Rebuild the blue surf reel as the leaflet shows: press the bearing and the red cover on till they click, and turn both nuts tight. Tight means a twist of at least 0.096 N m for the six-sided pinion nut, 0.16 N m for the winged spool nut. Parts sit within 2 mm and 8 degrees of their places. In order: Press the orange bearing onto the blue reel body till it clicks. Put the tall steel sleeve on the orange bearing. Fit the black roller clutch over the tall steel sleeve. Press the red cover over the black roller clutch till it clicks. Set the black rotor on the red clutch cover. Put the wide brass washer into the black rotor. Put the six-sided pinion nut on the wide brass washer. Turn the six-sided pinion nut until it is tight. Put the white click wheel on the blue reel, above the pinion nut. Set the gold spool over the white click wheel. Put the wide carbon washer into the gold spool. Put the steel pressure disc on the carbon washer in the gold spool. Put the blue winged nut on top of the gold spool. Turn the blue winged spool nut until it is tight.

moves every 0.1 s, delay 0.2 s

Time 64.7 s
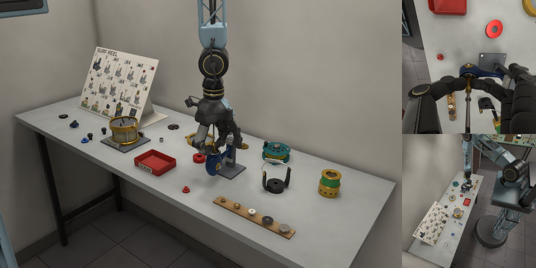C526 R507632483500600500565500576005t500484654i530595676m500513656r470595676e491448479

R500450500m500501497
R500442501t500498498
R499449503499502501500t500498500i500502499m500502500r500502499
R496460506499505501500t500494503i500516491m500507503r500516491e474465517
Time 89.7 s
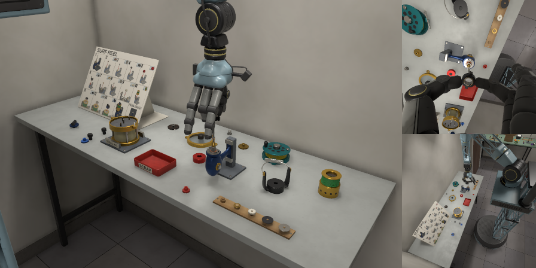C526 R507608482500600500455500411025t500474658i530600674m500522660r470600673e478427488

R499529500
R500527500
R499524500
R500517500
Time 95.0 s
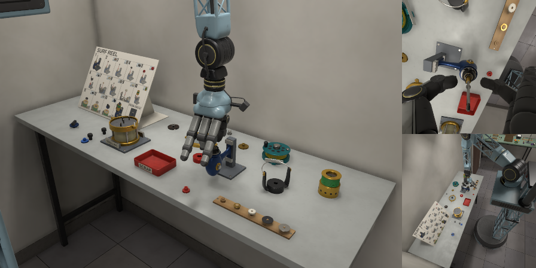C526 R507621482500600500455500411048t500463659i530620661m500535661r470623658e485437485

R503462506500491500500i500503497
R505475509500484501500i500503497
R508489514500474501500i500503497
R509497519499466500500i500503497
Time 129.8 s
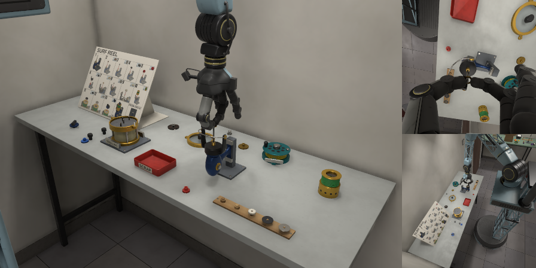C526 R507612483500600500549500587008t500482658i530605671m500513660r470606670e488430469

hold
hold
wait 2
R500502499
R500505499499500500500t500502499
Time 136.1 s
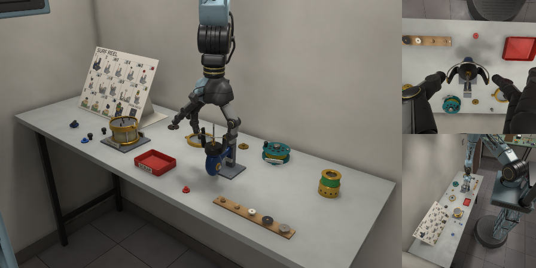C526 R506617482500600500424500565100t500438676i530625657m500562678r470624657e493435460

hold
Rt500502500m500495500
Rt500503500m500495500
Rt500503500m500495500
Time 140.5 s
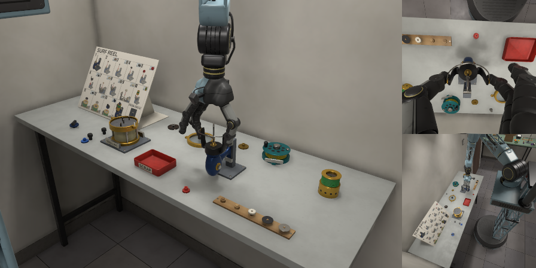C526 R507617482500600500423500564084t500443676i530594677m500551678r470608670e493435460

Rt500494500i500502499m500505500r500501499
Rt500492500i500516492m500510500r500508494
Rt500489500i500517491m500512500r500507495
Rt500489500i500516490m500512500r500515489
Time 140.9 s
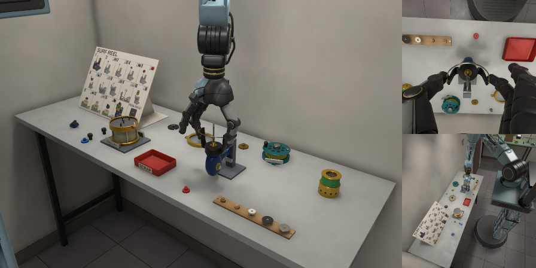C526 R507617482500600500423500564096t500438676i530603673m500557678r470609670e493435460

Rt500493500i500512491r500511491
Rt500497500i500513490r500509493
Ri500510492
Ri500506495r500505496
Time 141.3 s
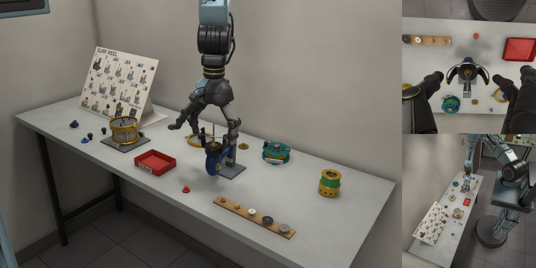C526 R507617482500600500423500564113t500430676i530620661m500567678r470620661e493435460

Ri500503497r500504496
hold
hold
Rr500504496
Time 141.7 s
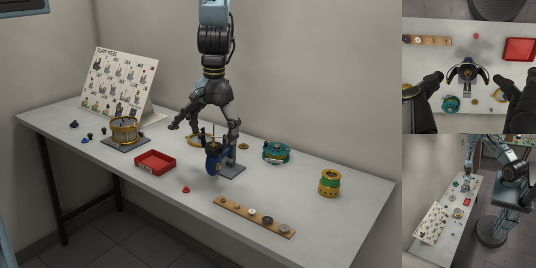C526 R507617482500600500423500564113t500430676i530624657m500567678r470622660e493435460

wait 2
R500492500t500504500m500497500r500504497
R500481500500499500500t500507500m500494500
R500468500t500510500m500491500
R498461501t500510500m500489500
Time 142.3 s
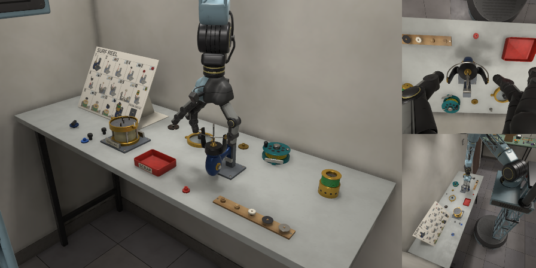C526 R507612482500600500423500563106t500434676i530625657m500563678r470624658e493433458

R493462507t500508500m500489500
R486470514t500506500m500489500
R476482524500499500500t500506500m500489495
R466493534500498500500t500507500m500488490
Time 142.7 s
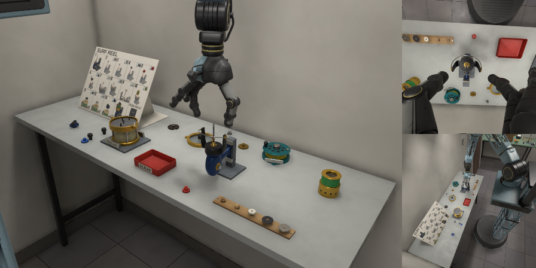C526 R504599485500600500422500563086t500442676i530625657m500551678r470625657e488420453

R457500543500497500500t500508499m500489485e485497546
R452504547499497501500t500509496m500490487e490504539
R452508546500497501500t500510491m500490492e493510535
R455512544500498500500t500510486m500490496e489512543
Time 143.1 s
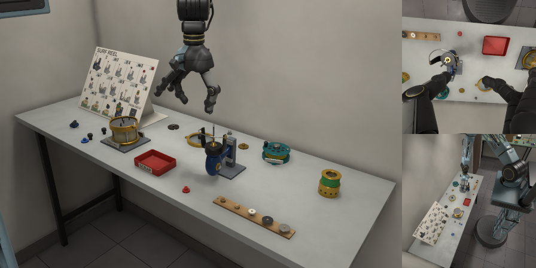C526 R485598503500600500420500560059t500452674i530625657m500534662r470625657e481418470

R456514544500498500500t500510485m500491499
R456514544500497500500t500510489
R455514544t500508495m500496500
R453514546500497500500t500506499e472514552
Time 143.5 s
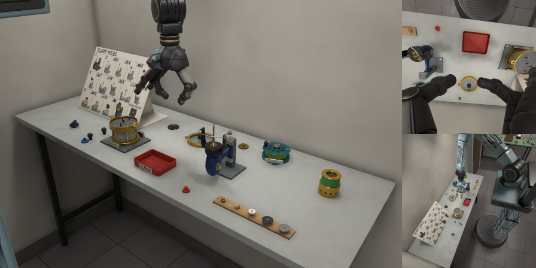C526 R470603519500600500418500558037t500464659i530625657m500525660r470625657e475422490

R451515548500497500500t500505501m500498500e474517547
R450515549500497500500t500505501e474519543
R451515549501497500500t500503501e473519541
R451515549501497500500t500503499i500498502m500497498r500498501e475521537
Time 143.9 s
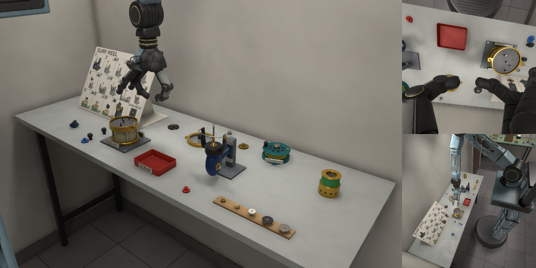C526 R447610540500600499416500554028t500472658i530625657m500523660r470625657e463429510

R451515549t500501500i500501500m500500499r500500499
R452515548500498500500r500501499
R452516548500497500500t500501500i500498501m500498500r500500501
R452517548501496500500i500499500m500501501r500501500e476529529
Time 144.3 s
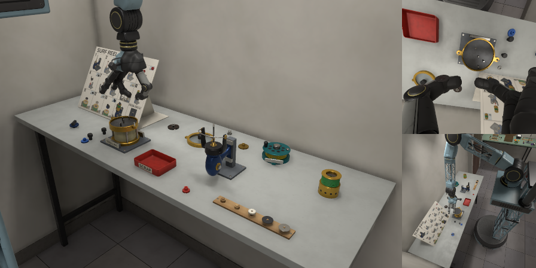C526 R430616558500600499415500552025t500473658i530625657m500522659r470624657e453438525

R457523543501497500500t500502499i500501499m500499500r500499501
R465531535t500502500i500503497m500502501r500500499
R475538525501499500500i500503497
R484543515501499500500i500505496r500501499
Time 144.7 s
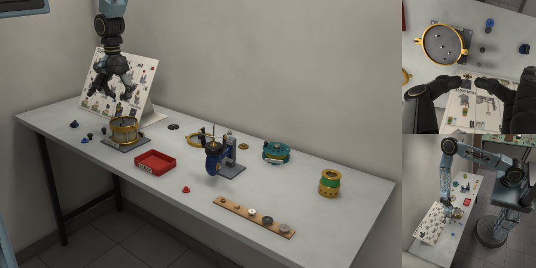C526 R412625575500600499413501549024t500474657i530620661m500521660r470624658e444452536

R492541508i500503497e489538513
R497533504e495530507
R500522502i500505496
R500513501i500505496
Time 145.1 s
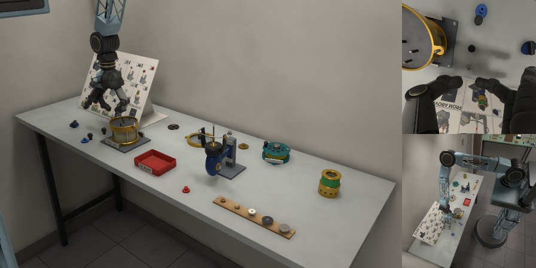C526 R407642580500600499412500548024t500475658i530618662m500523660r470625657e439468542

R499507500
Ri500504496
Ri500502498
hold
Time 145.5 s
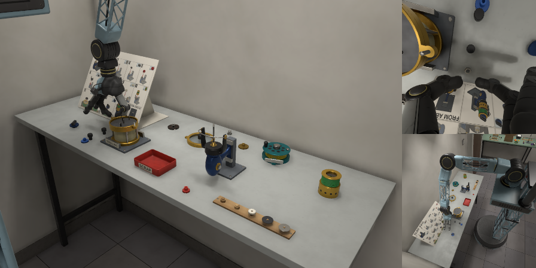C526 R407645580500600500412500548024t500475658i530624658m500523660r470625657e438471543

hold
hold
R501505499500497500500
R501510499500494500500
R501517499500493500500
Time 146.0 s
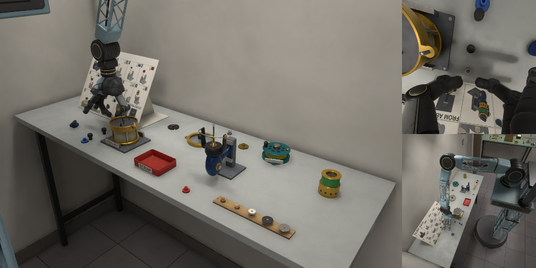C526 R407646580500600500411500546024t500475658i530624657m500523660r470625657e438471543

R501520500500494500500
R501519499
R501515500
R500511500
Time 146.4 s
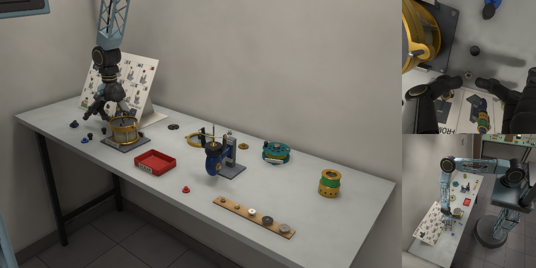C526 R408653580500600500408500540024t500475658i530624657m500523660r470625657e438478543

R500507500
hold
hold
Rt500502500m500498500
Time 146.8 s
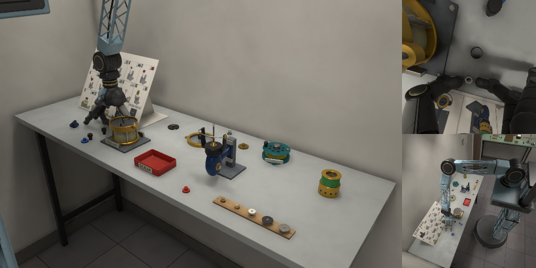C526 R408656580500600500408500540024t500475658i530624657m500523660r470625657e437481544

Rt500505500m500495500
Rm500495500
Rt500504500m500495500
Rt500503500m500495500
Rt500503500m500495500
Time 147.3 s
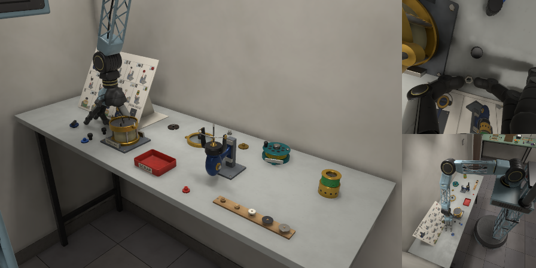C526 R408656580500600500408500540015t500480658i530624657m500518660r470625657e437481544

Rt500503500m500495500
Rt500500499i500499500m500498499r500499501
Rt500501498i500494505m500496497r500494505
Ri500493506r500493506
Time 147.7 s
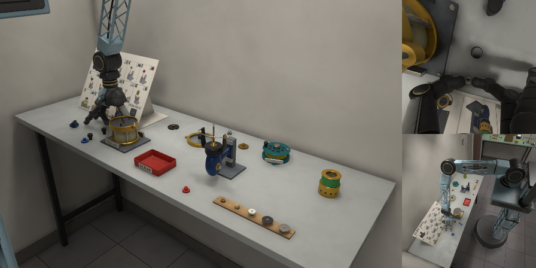C526 R408656580500600500408500540010t500481659i530624657m500515661r470625657e437481544

Rt500504498i500492506m500495498r500492506
Ri500492506m500496499r500492506
Ri500492506r500492506
Ri500492505r500492505
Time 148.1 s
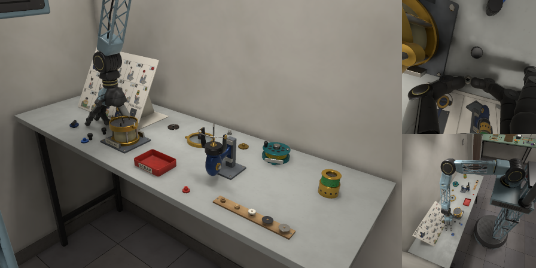C526 R408656580500600500408500540010t500481658i530615664m500514660r470616664e437481544

Ri500492505r500492505
Rt500503499i500492505r500492505
R501497499i500492505r500492505
R500489499
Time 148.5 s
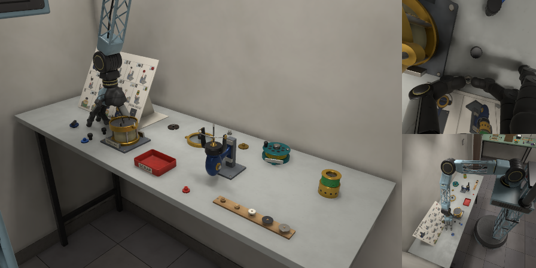C526 R407656580500600500408499540009t500481658i530610668m500514660r470610668e438481543

R501476499i500492504m500495497r500492504e503479498
R501463498e508467494
R506451495500503500500
R512442489499506500500
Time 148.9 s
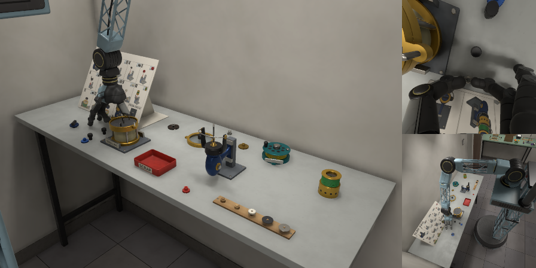C526 R408647579500600500408500540009t500481658i530600673m500514660r470601673e439473542

R519443483499508500500
R523451477499510500500
R530465470499514500500e519461477
R538477463499518500500e521469476
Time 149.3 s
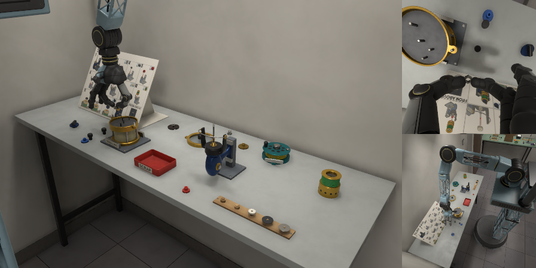C526 R413627575500600501412500547009t500481658i530599674m500514660r470600673e443451536

R546486456499521500500e521474476
R549488452500522501500e519476476
R549488451500523500500e518477476
R550488450499523500500e518479475
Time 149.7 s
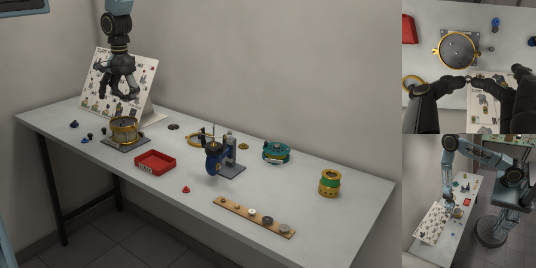C526 R431617557500600501430500571009t500481658i530600674m500514660r470600673e451438527

R550489451499523500500e519481474
R550489451499523500500e521483471
R550488450499523500500e525485467
R550488450499524500500e529486461
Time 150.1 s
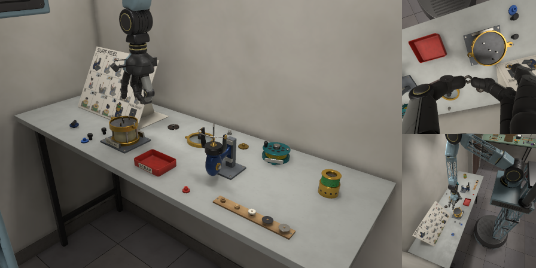C526 R452613537500600500456499590009t500481658i530600674m500514660r470600673e458430516

R550488451500523500500e533488454
R549489451500523500500e531489452
R550488451499523499500e529489450
R550488451499523499500e528490447
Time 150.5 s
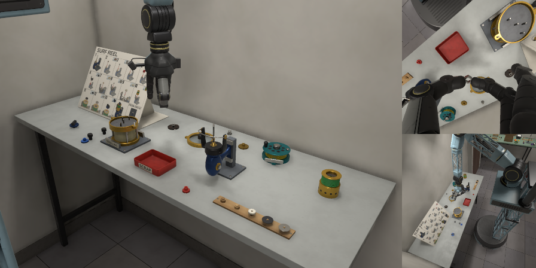C526 R472608517499600501488499599009t500481658i530600674m500514660r470600673e470425499

R549489452499522500500e525492448
R548490454500522500500e522493447
R544492458500521500500e521496448
R538494463500518500500e518499452
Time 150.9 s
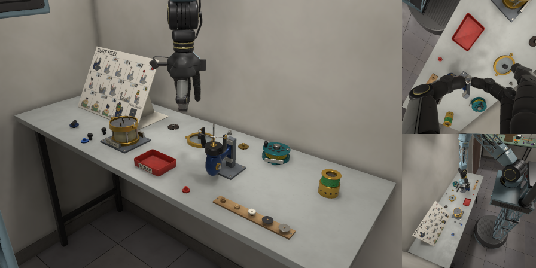C526 R490604500500600500515500599009t500481658i530600674m500514660r470600673e480421478

R529497471500513500500
R521499479500510500500
R514500487500507500500
R509500492500504499500
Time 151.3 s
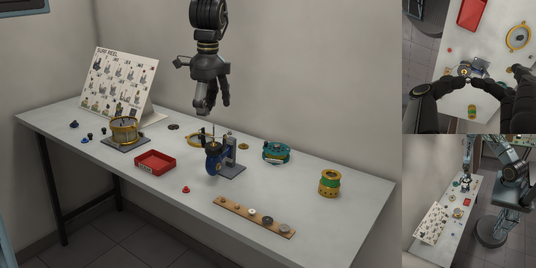C526 R504602486500600500538500593009t500481658i530600674m500514660r470600673e486421461

R504500496
hold
R499500501500500500500
R500500500
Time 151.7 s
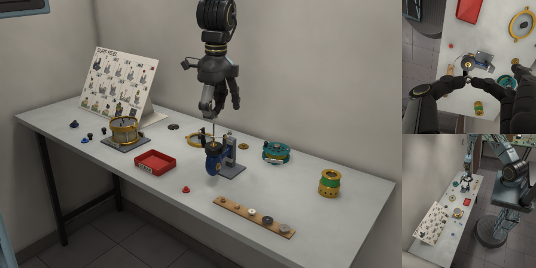C526 R508602483500600500543500590009t500481658i530600674m500514660r470600673e487421459

hold
hold
hold
R499508499
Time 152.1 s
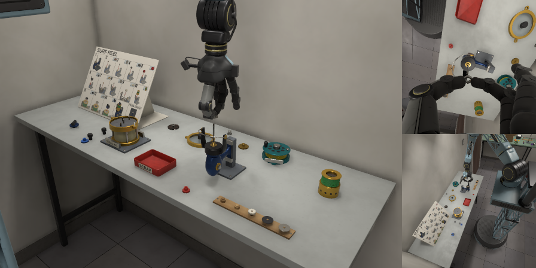C526 R508602483500600500543500590009t500481658i530600674m500514660r470600673e487422459

R498516498t500504498m500496499
R498522499
R500521500
R500517500
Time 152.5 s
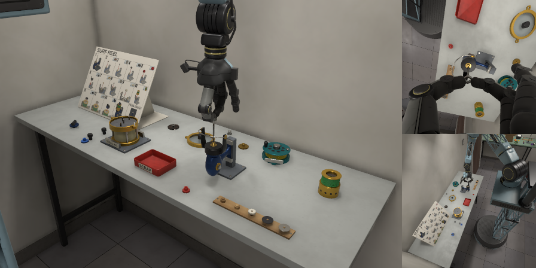C526 R507607483500600500543500590009t500481658i530600674m500514661r470600673e489426462

R500510499
R499504499
hold
hold
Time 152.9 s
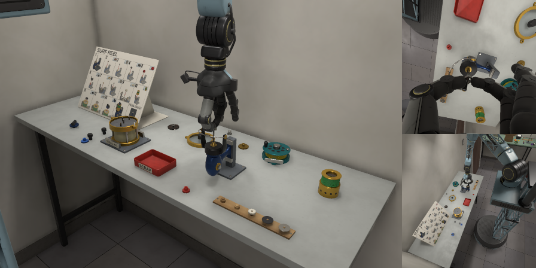C526 R507612482500600500543500590009t500482658i530600674m500514661r470600673e490430464

hold
hold
R500503500
R500505500500501500500t500502499m500496498
Rt500501499m500499499
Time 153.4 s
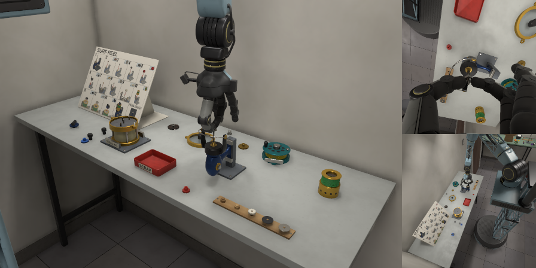C526 R507612482500600500543500590009t500482658i530600674m500514661r470600673e490430465

Rt500499500m500501500
hold
Rt500498500m500501500
R500501500t500496500i500511494m500505500r500511494
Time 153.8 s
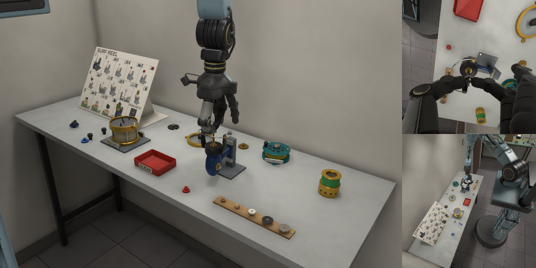C526 R507613482500600500544500590010t500481658i530600674m500515661r470600673e490431465

Rt500495500i500518489m500507499r500514492
Ri500519488m500505499r500515491
Rt500498500i500513491r500513491
Ri500508493r500511492
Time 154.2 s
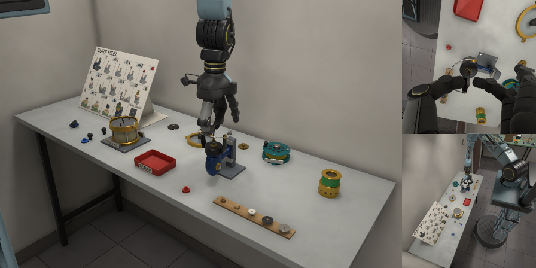C526 R507614482500600500544500590019t500478658i530612666m500520660r470610668e490431465

Ri500505496r500508494
hold
hold
R499494500t500497500m500503500r500501499
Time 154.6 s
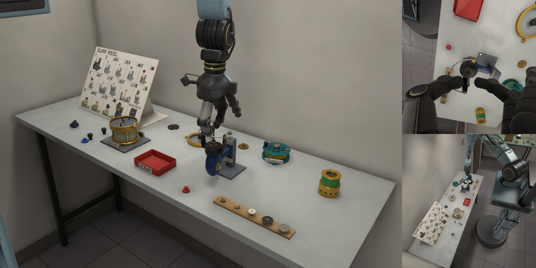C526 R507614482500600500544500590021t500476658i530625657m500521660r470624658e490431465

R499489500t500494500m500507500
R500486501500499500500t500490500m500510500r500502498
R500488502t500489501i500501499m500511501
R501489503t500488506m500512506
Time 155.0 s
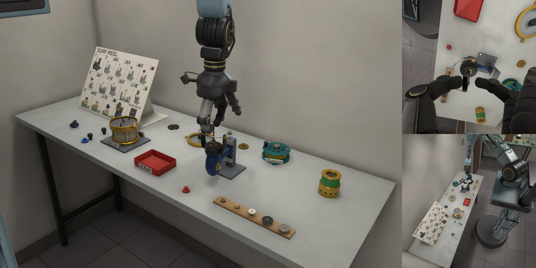C526 R507611482500600500543500590029t500473658i530624658m500525660r470623659e489428464

R501490503t500488511m500512511r500503497
R502492504500502500500t500488514m500512514
R502496504500504500500t500488513m500511512
R502499503500505501500t500488508m500510507
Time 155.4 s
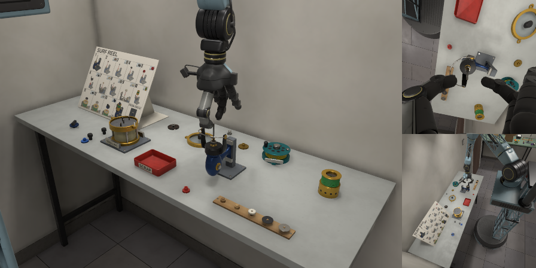C526 R507606484500600500543500590058t500459666i530623658m500541669r470623659e488425462

R502500503500504501500t500489504m500509503
R502499502500504500500t500489501m500510501
R502499502500504500500t500489499m500511500
R502499503500505500500t500489499m500511500
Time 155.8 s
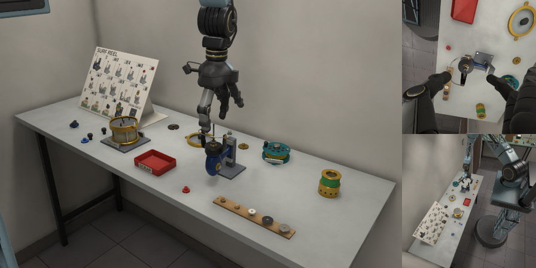C526 R508606485499600500549500587089t500442677i530623658m500555678r470623659e488425462

R503500502500505500500t500489499m500511500
R503499502500504500500m500509500
R502499503500504500500
R502499503500504500500t500497500
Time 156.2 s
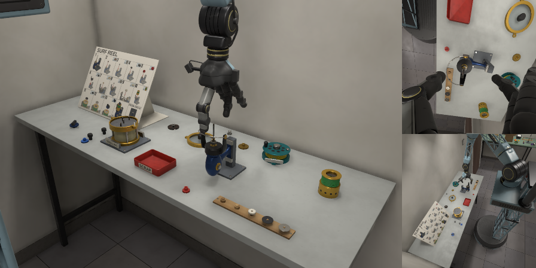C526 R509605486499600500555500584115t500430676i530623658m500568679r470623659e488425462

R503500502500505500500
R503501502500505500500
R503502502500504500500
R502503502499503500500
